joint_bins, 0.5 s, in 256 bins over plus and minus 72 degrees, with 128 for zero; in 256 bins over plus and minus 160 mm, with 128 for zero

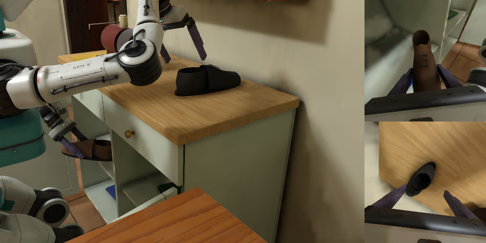R joints 103 36 -66 90 77 -103 24, 575 -194 975, 50 2 -87, -39 90 -20, 128. L joints 16 76 -73 109 3 -1 -135, 356 257 485, 48 -52 -70, -73 -68 1, 81. Torso joints 150. Camera -40 -1062 1226, 52 75 -41, 82 -57 1

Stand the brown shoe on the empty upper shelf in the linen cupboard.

124 125 128 117 123 128 155 255 121 106 152 102 129 116 141 143 128
